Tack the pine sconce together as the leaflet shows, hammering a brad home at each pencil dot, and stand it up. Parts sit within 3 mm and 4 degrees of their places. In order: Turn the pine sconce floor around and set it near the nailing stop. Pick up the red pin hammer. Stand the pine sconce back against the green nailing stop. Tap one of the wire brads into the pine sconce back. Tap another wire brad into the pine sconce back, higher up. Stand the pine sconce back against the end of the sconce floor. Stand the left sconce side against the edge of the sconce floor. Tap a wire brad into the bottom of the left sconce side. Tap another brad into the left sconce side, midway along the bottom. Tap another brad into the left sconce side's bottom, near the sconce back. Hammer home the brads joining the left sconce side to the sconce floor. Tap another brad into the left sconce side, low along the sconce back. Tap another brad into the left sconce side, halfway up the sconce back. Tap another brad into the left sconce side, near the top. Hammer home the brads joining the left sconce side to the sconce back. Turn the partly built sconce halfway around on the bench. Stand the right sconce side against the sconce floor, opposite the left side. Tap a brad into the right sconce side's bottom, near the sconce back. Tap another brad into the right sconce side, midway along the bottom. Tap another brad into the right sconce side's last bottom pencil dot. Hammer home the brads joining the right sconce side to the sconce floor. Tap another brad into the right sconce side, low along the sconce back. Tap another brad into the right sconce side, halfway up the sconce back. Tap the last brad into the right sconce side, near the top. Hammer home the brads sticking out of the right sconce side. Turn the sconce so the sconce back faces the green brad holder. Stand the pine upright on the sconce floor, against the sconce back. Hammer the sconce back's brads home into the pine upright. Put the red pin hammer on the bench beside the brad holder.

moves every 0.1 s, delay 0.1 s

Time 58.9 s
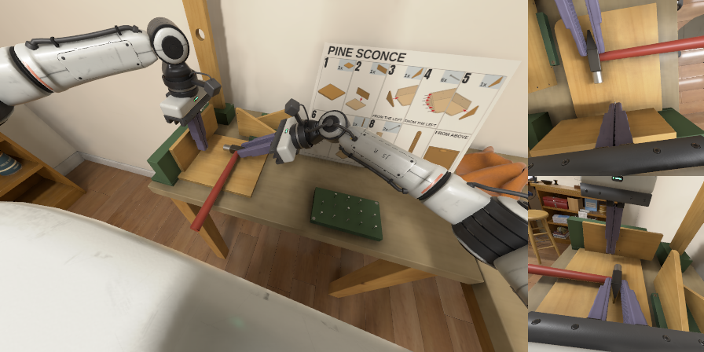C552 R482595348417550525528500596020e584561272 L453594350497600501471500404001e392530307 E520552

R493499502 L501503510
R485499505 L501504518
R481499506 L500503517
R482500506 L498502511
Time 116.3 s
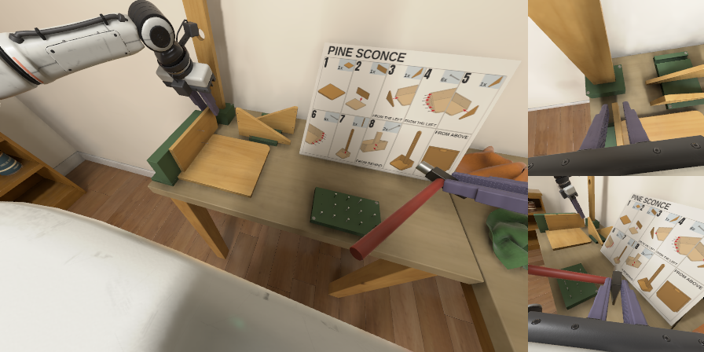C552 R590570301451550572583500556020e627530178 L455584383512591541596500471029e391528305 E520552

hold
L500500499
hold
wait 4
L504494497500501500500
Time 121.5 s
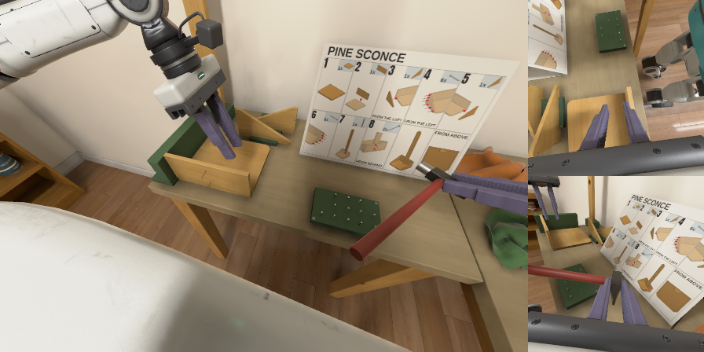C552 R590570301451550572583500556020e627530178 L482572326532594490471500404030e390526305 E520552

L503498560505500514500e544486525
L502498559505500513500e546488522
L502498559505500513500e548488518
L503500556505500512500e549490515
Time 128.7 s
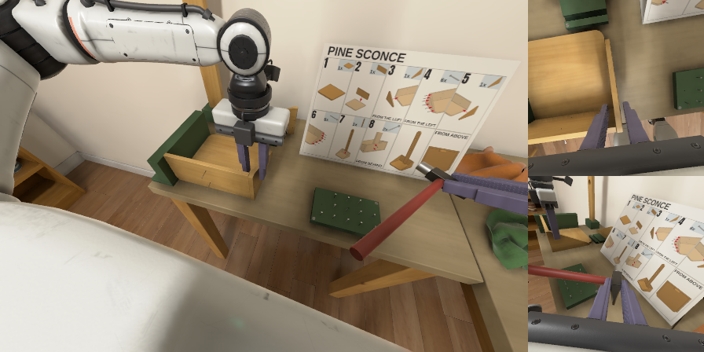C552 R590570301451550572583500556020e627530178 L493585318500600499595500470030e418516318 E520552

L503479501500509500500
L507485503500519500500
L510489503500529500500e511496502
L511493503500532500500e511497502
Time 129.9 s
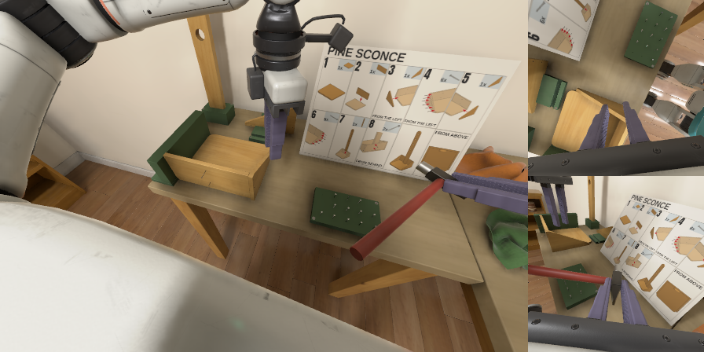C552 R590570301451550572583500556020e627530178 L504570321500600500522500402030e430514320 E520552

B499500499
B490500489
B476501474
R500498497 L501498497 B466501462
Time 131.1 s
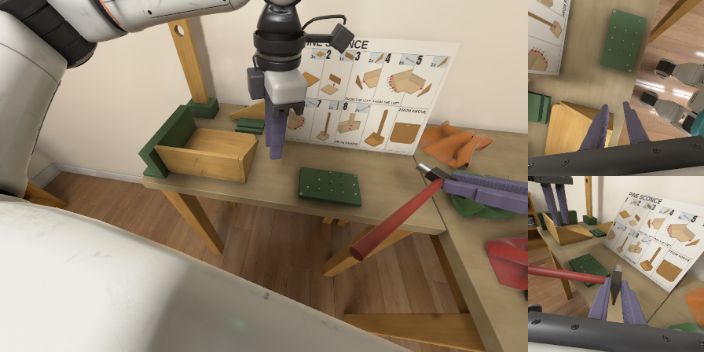C552 R590570301451550572583500556020e627530178 L504570321500600500522500402030e430513320 E520552

hold
hold
L516505495500510490495
R497500503500498501500 L531511491500521480491
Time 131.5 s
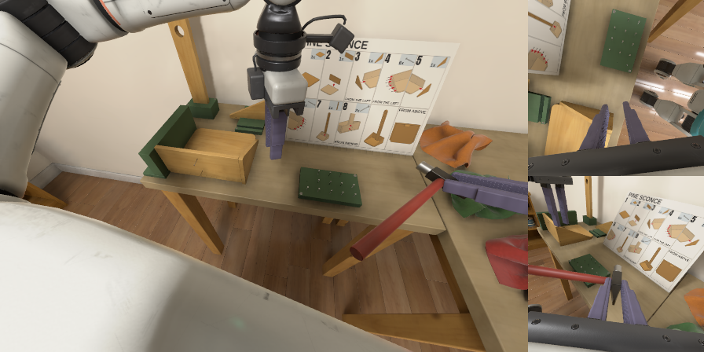C552 R590570301451550572583500556020e627530178 L505570321502600500520500402030e430514320 E520552

R484502519500489501500 L535514490500523478500
R470503536500480501500 L534516490500521480493
R464505544500476501500 L529522492500515485500
R463504544500476500500 L522527494500509490500
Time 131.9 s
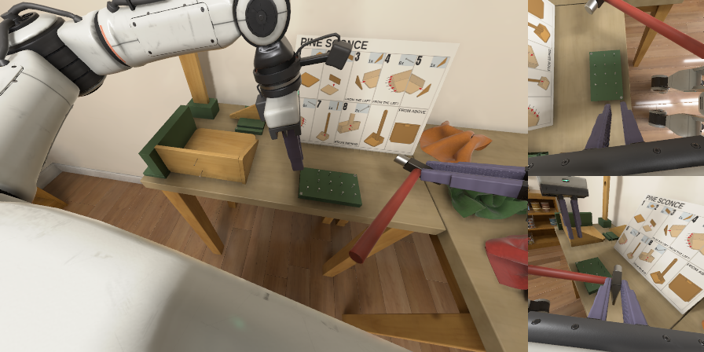C552 R581572312436550559568501573020e630540192 L520577317531595495487499401020e425524322 E520552

R463503543500476500500 L518532495500504495500e505515502
R464504543500477500500e477514585 L515534497e510513502
R468504539500479501500 L509521499
R471503535501481501500 L502507499
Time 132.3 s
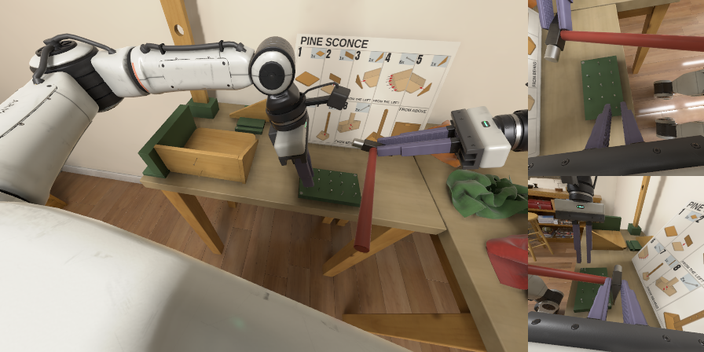C552 R565573330419550531536501593020e625553231 L528591315536593493481499402020e427532323 E520552

R477503526501486500500
R489501513500494500500
hold
hold
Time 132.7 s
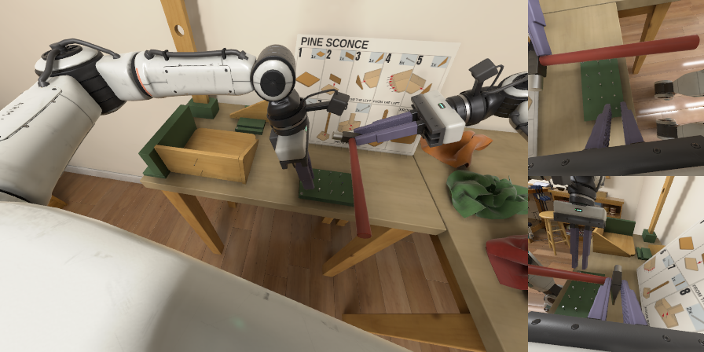C552 R557575339415550516518500598020e612552254 L528591315537593493482500402020e428533323 E520552

hold
R499499500499500500500 L500507501
L501514501
L501513501
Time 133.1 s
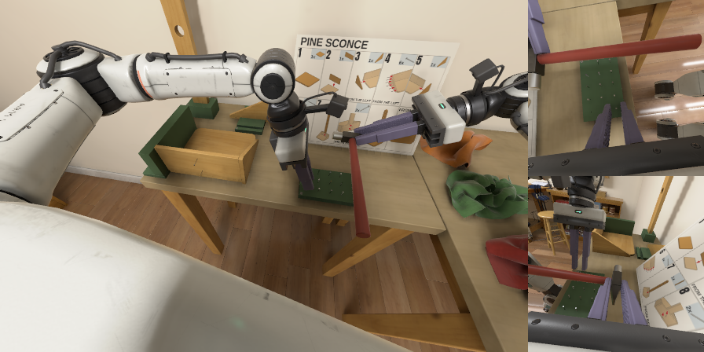C552 R557574339415550517519500598020e612552254 L528593315537593493482500402020e428534323 E520552

L500508501
L500504500
hold
hold
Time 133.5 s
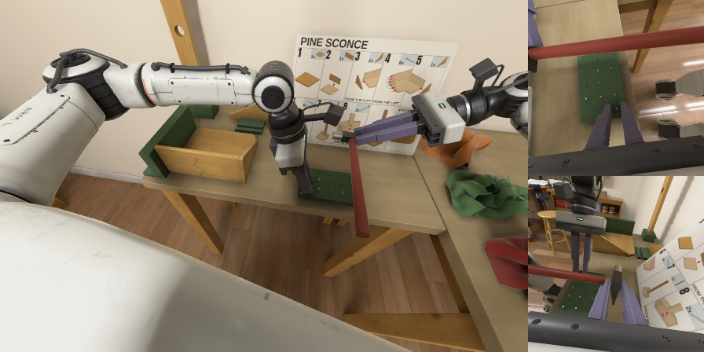C552 R557574339415550517519500598020e612552254 L528597315537593493482500402020e428536323 E520552

L500500500500500500480
hold
hold
hold
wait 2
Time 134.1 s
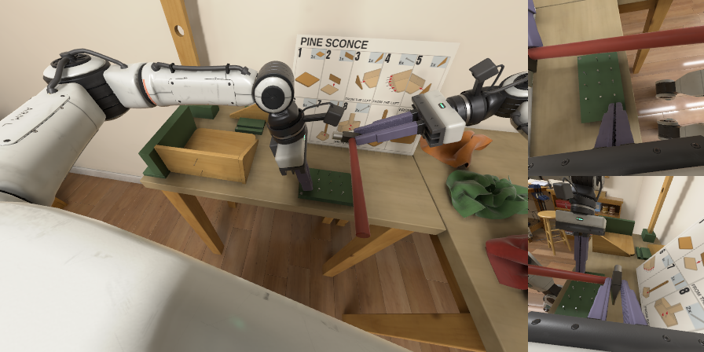C552 R557574339415550517519500598020e612552254 L528597315537593493482500402002e428536323 E520552

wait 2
L499489501
L498479505501500501500
L495483523502501507500
L491492542502501512500
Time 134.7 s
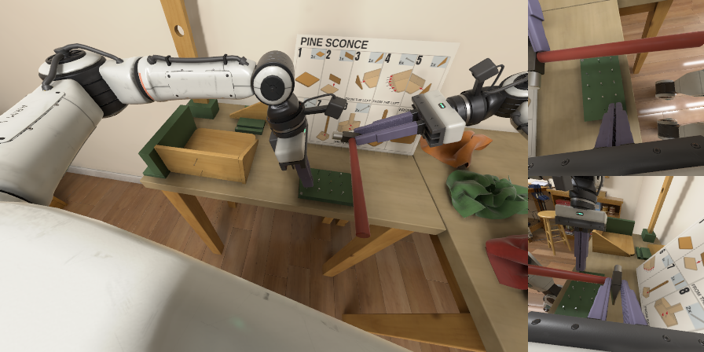C552 R557574339415550517519500598020e612552254 L528592316536593493482500402002e428534323 E520552

L489496551502500514500
L487497553504499515500e528486501
L487496554504500515500e530484499
L487497552504500514500
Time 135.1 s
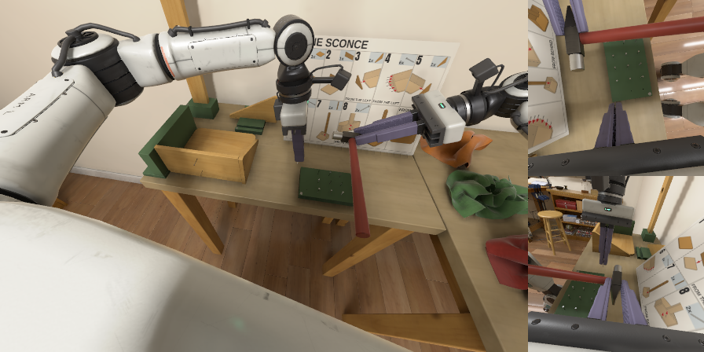C552 R557574339415550517519500598020e612552254 L523589337517599496481499402002e438528324 E520552

L485505539504500511500
L482513525503500507500
L480519515
L482522507
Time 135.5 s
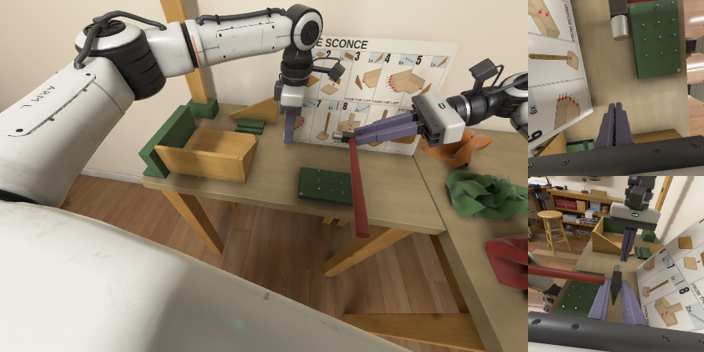C552 R557575339415550517519500598020e612552254 L516591354501600500481500402002e447526323 E520552

L491520502
L502516500
L506514498
L504516498
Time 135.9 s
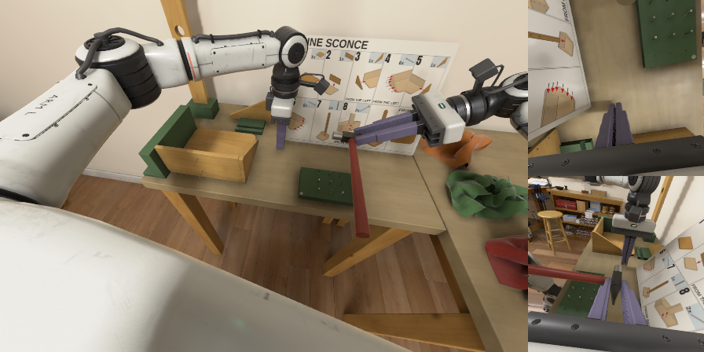C552 R557575339415550517519500598020e612552254 L513599356501600500481500402002e444531324 E520552

R500500500 L503511500
hold
hold
hold
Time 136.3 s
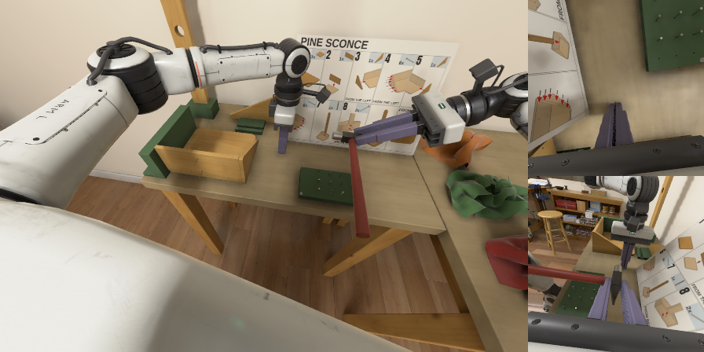C552 R557575339415550517519500598020e612552254 L514603356500600500481500402002e446533324 E520552

L500500500500500500510
L500500500500500500506
L500500500500500500508
hold
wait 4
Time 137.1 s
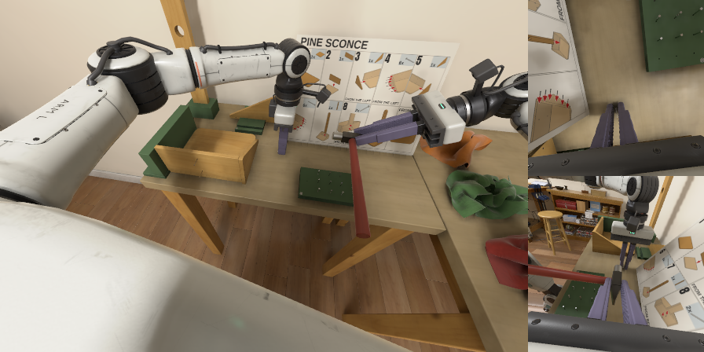C552 R558575339415550517519500598020e612552254 L514603356500600500481500402010e446533324 E520552

L499500500
L493500501
L487500502e487495500
L490501502e490498500
L497501501e498499500
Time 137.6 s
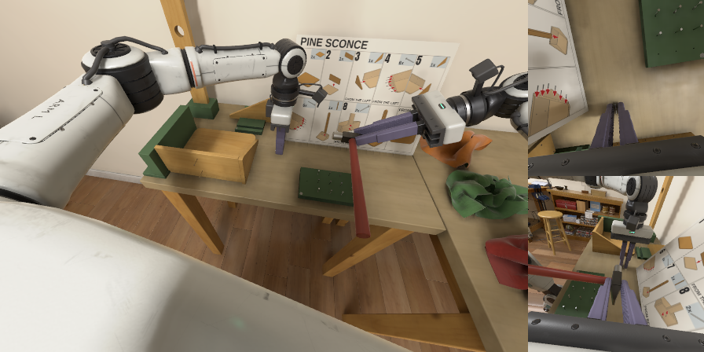C552 R558575339415550517519500598020e612552254 L511604356500600500481500402010e443532324 E520552

L500502500
hold
hold
L500501500500500500490
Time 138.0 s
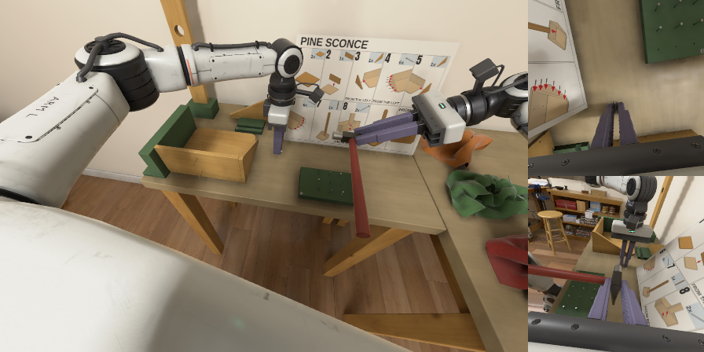C552 R558574339415550517519500598020e612552254 L510604356500600500481500402010e442532324 E520552

hold
hold
hold
hold
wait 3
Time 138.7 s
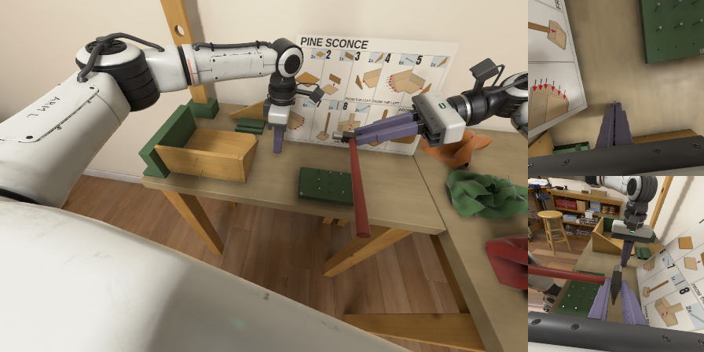C552 R558574339415550517519500598020e612552254 L510604356500600500481500402001e443532324 E520552

hold
hold
L493493500
R497501502 L485487499
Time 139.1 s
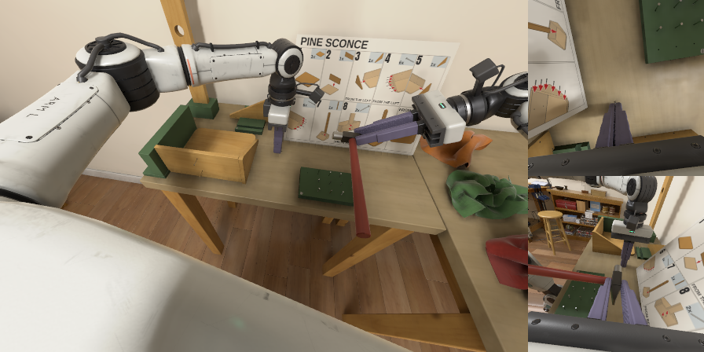C552 R558574339415550517519500598020e612552254 L510603356500600500481500402001e442532324 E520552

R483508511 L474491496501500502500
R468516521 L468499492501500503500
R462520526 L477502495500500502500
R463520525
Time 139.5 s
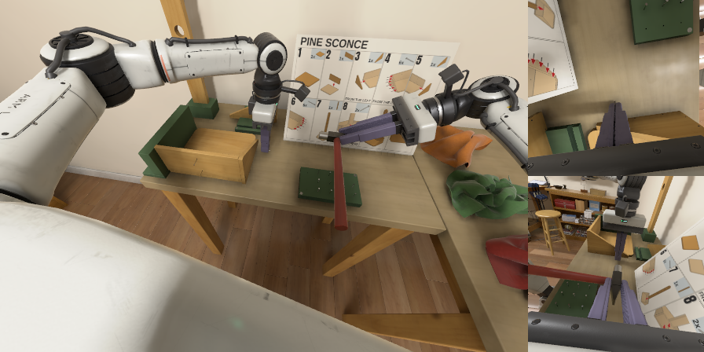C552 R548579346415550516518500598020e608553258 L499601354498600501481501402001e433530323 E520552

R466521520 L500500499
R467522515
R468523510
R472522506
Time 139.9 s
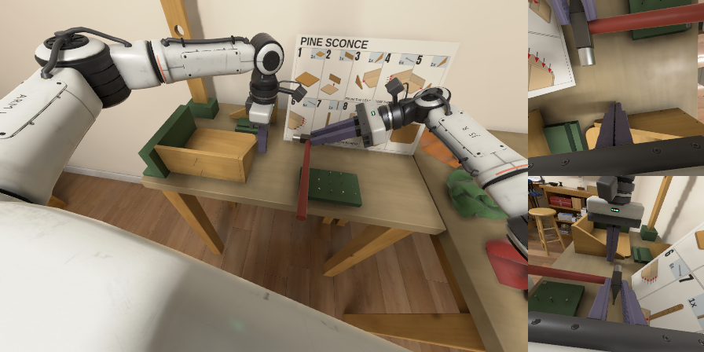C552 R533589354415550516519500598020e596556267 L498601354497600501481500402001e431530323 E520552

R484513503
hold
hold
R500499499
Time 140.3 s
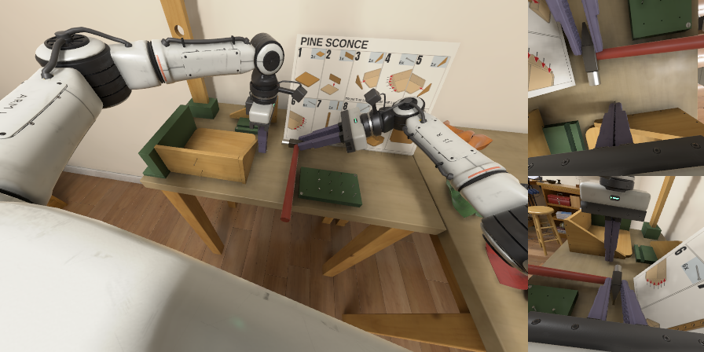C552 R527594355415550517519500598020e591559269 L498601354497600501481500402001e431530323 E520552

R498499500 L500500502
R490499502499499500500 L500502511
R482498504 L499504519
R479499505499499500500 L497503517
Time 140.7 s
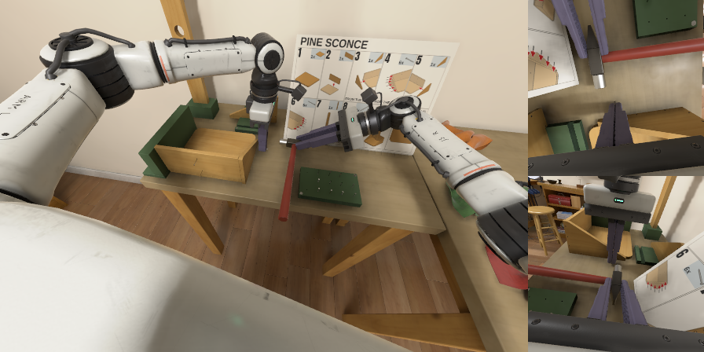C552 R524594356415550516518500598020e589558270 L498601357497600501481500402001e432530323 E520552

R482501504499498501500 L497501510
R488506502 L496500505
R494510501 L495501503
R498513500
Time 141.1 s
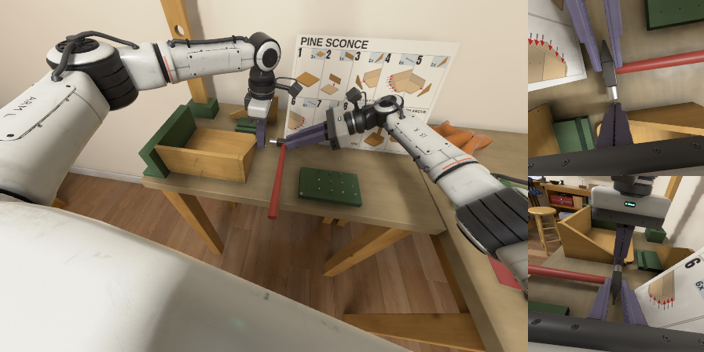C552 R517596357414550514516500599020e583558273 L496602361497600501481500402001e433531323 E520552

R498512500 L498500500
R498507500
hold
hold
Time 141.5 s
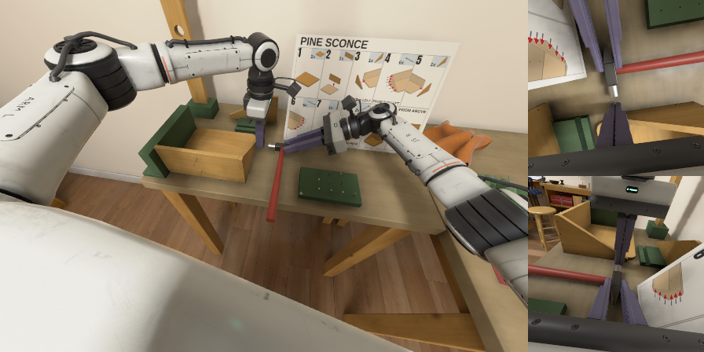C552 R516600358414550513516501599020e580559274 L496602361497600501481500402001e432531323 E520552

R496500501
R491500502
R488499502
R488498501
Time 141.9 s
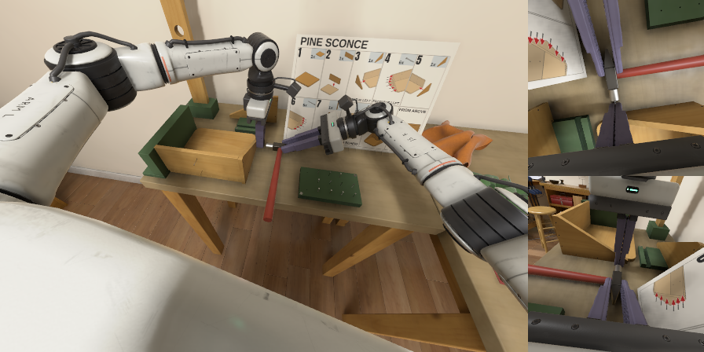C552 R514600358414550513516501599020e579559274 L496602361497600501481500402001e432531323 E520552

R487497501
R483497501
R482497501
L499500500500500500500
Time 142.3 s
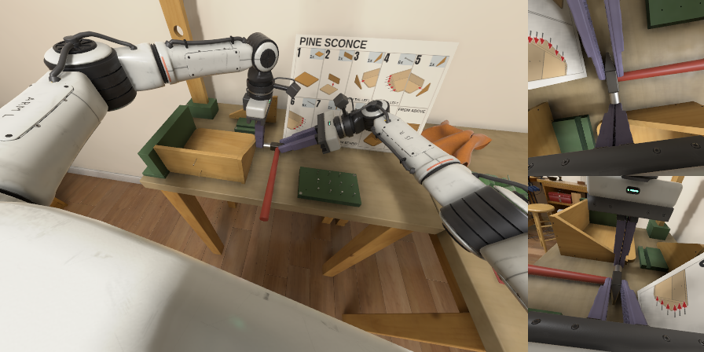C552 R512600358416552514517501599020e578559275 L495602362497600501481500402001e432531323 E520552

R488498500
R492498500
R492499500
R493498499 L499500500
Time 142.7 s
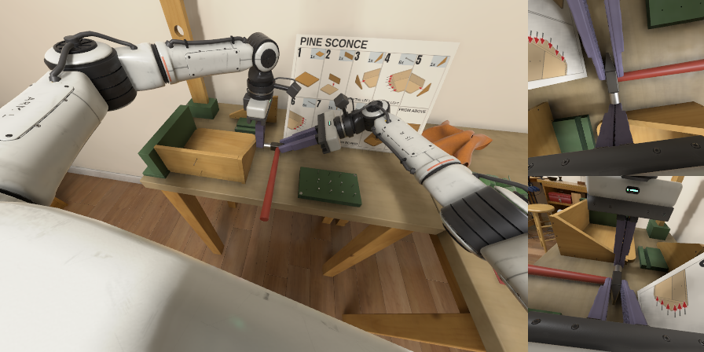C552 R512600358415551514517501599020e579559275 L496602362497600501481501402001e432531323 E520552

hold
hold
L498500500500500500533
hold
hold
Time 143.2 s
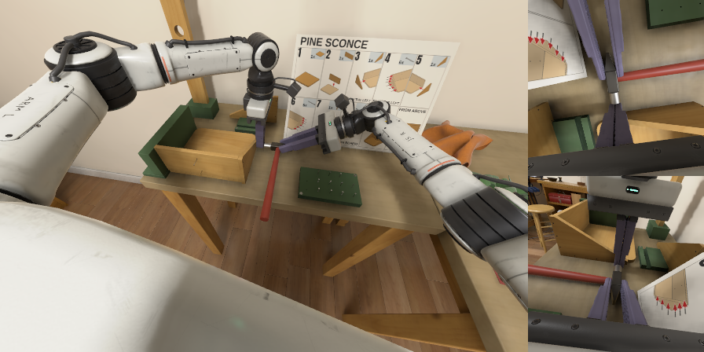C552 R513600358415551514517501599020e579559274 L496602362497600501481501402001e432531323 E520552

hold
hold
hold
hold
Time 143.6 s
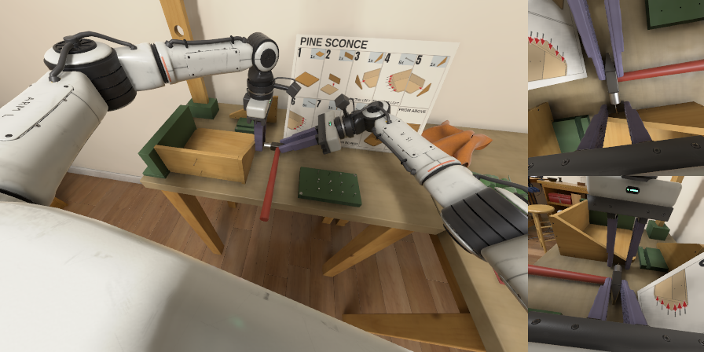C552 R513600358415551514517500599020e579559274 L496602362497600501481501402034e432531323 E520552

hold
R494499500
L499500500
L504500499
R494498499 L510500497
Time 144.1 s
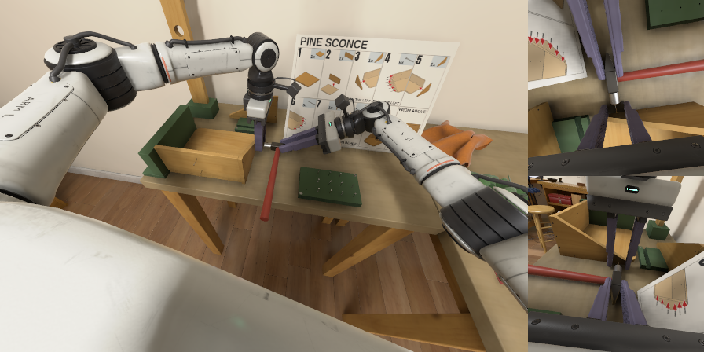C552 R513600358415551514517501599020e579559274 L496602362497600501481501402034e432531323 E520552

L514500496
R494499499 L514500497
L511501498
L509502498
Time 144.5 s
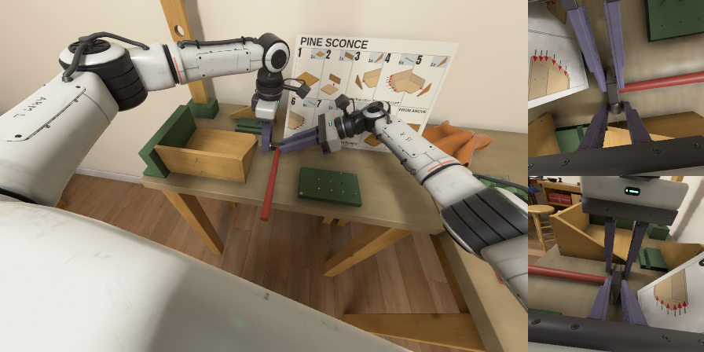C552 R513600358415551514517501599020e579559274 L502602360497600501481500402034e437531324 E520552

L505501499
hold
hold
L499500500500500500466
hold
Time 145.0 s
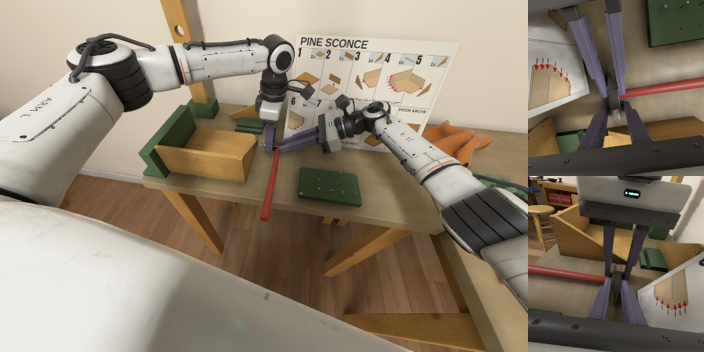C552 R513600358415551514517501599020e579559274 L504603360497600501481500402034e439532324 E520552

hold
hold
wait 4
R493498499
R492498499 L499500500
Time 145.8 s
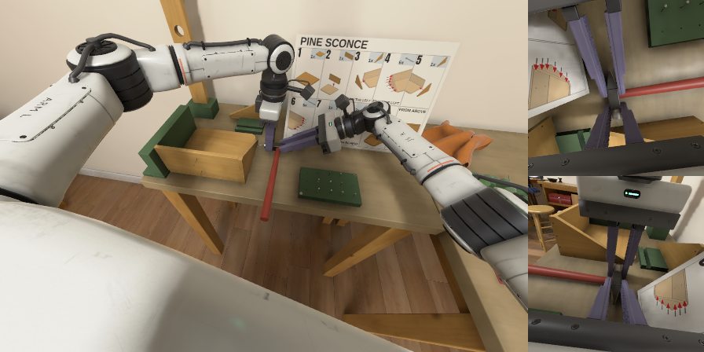C552 R513600358415551514517501599020e579559274 L503603360497600501481500402020e439532324 E520552

R490498499 L498500500
R488498499
hold
hold
hold
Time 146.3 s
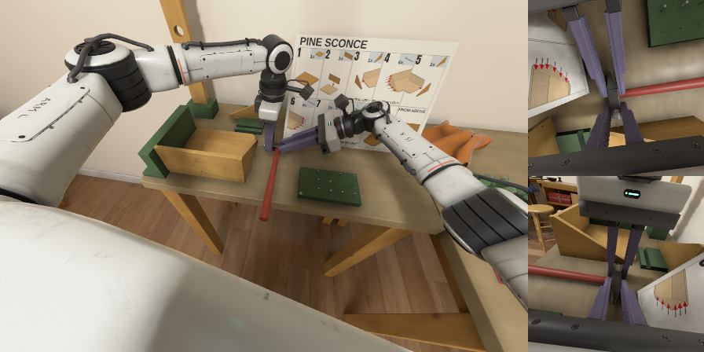C552 R512600358415551514517500599020e579559274 L503603360497600501481501402020e438532324 E520552

R486497500
R483497500 L498500500
R479496499 L497500500
R476496499 L496500500
R476496499
hold
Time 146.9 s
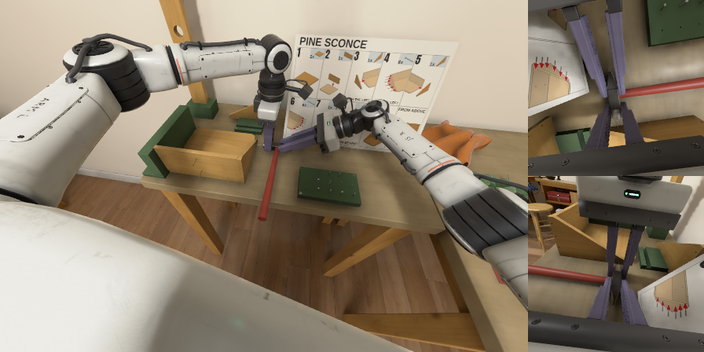C552 R512600358416552515517500598020e579559274 L502603360497600501481501402020e437532324 E520552

R476496500 L497500500
hold
hold
R474496499
R473495499
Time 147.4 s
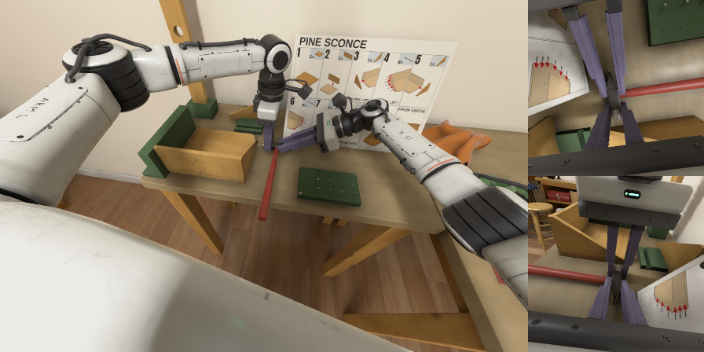C552 R511600358416552515517500598020e578559275 L502603360497600501481501402020e437532324 E520552

R471495499
R469495499
L497500499
hold
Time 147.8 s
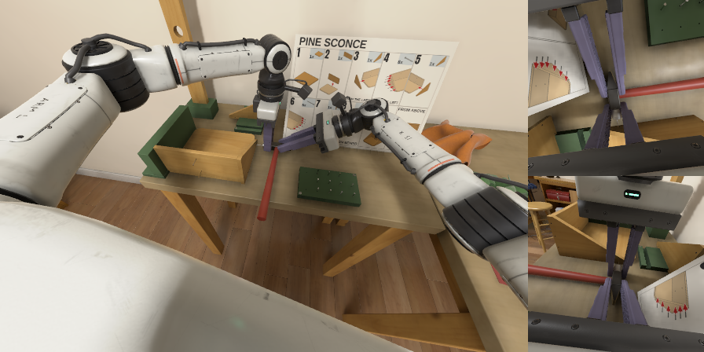C552 R511600358416553515518500598020e579559275 L502603360497600501481501402020e437532324 E520552

R469495499
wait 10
R469495499
hold
hold
hold
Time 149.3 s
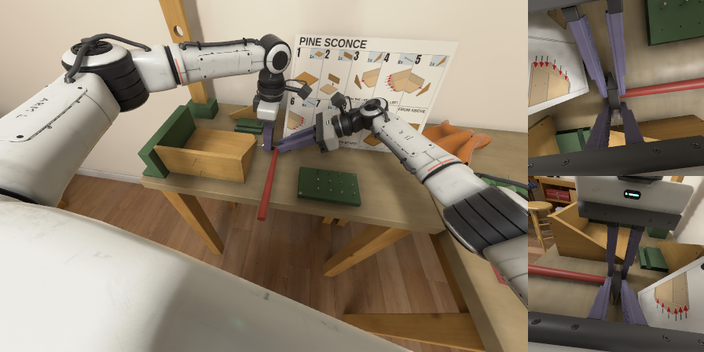C552 R511600358417553515518500598020e579559275 L502602360497600501481501402020e437532324 E520552

R469495499
hold
hold
hold
L497500500
hold
R469495499
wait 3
L497500499
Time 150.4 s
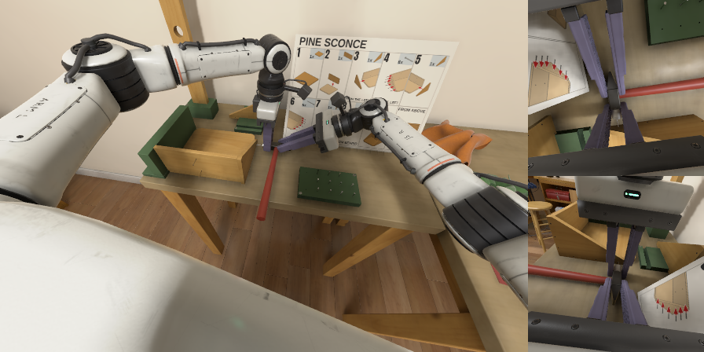C552 R511600358417553515518500598020e579559275 L502602360497600501481501402020e436532324 E520552

Le501497500
R469495499
hold
hold
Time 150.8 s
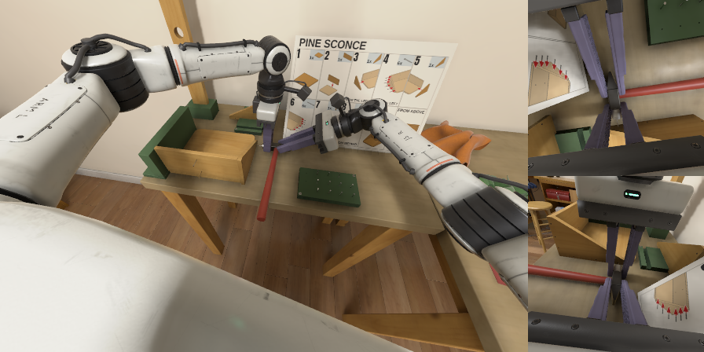C552 R511600358417553515518500598020e578559275 L502603360497600501481501402020e436532324 E520552

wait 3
R469495499
hold
hold
R477496499
R485497498
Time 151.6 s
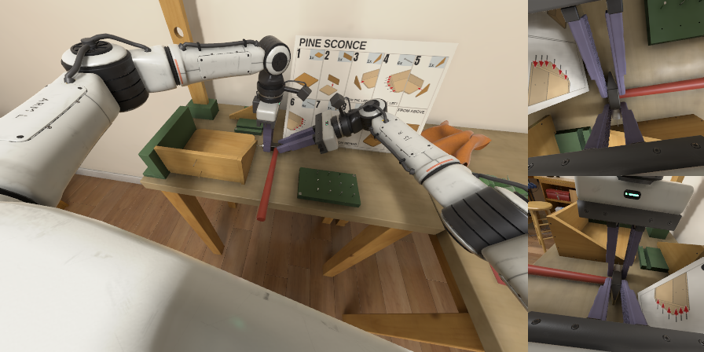C552 R511600358417553515518500598020e578559275 L502603360497600501481501402020e436532324 E520552

R493499498
R499500498 L496501500499500500515
R503501499 L497501500
R507501498 L498500500
